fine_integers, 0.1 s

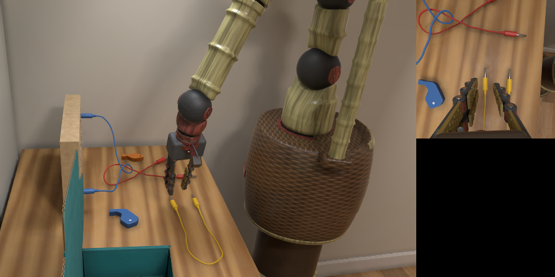R 402 237 86, 12 -23 -97, -88 -47 0, 32. Camera 302 1241 734, 2 -90 -44, -99 -8 10
40242,23661,8620,25608,-15442,3321,3179

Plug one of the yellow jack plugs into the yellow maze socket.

40276,23665,8159,25609,-15440,3317,3178
